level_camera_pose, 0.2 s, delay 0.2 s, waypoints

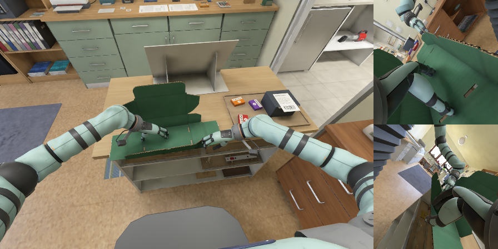R 99 563 317, -35 94 1, -94 -35 3, 28, tips 12 19 105, 18 60 105, 4 60 105. L -135 580 370, 0 99 13, -99 2 -15, 81, tips 12 11 102, 18 -90 104, 3 -91 105. Base. Head -8 50. Camera 1452, 0 79 61, 100 -1 0
R525641329465594501406465503028t500500500i500500500m500500500 L466645343500599513401502485081t500500500i500500500m500500500 B500500500 E500500

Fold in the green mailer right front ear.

R515639338466594503406466509028 L466647342500599512401502485074t502494501i500501500m502512501 E505497
